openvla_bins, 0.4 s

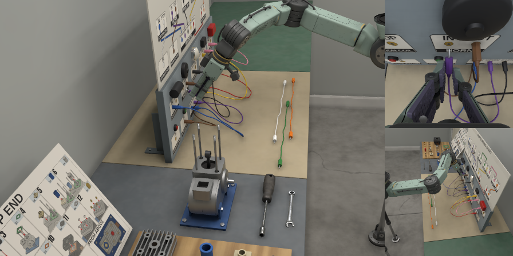R 19 -120 1467, -47 68 56, 24 -52 82, 11. Base. Camera 812, -8 -85 -52

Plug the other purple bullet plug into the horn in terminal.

120 127 131 128 128 128 1 128 128 128
